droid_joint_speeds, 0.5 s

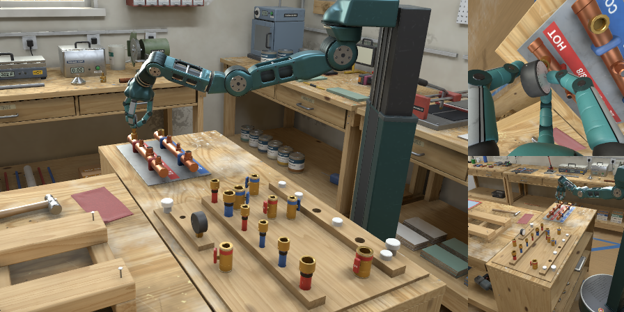R joints -6 68 41 -32 -71 -132, 757 5 107, 17 -4 -98, -75 64 -15, 31, tips 0 -42 152, 8 5 153, -18 11 151. Torso joints 598. Base. Camera 385 1509 594, 2 -93 -37, -100 -3 3

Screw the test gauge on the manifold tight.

[0.00, 0.01, -0.01, -0.01, -0.01, 0.02, 0.92, 0.000, 0.019, -0.007, -0.023, -0.013, -0.024, 0.023, -0.008, -0.016, 0.000, 0.000, 0.000, 0.000]
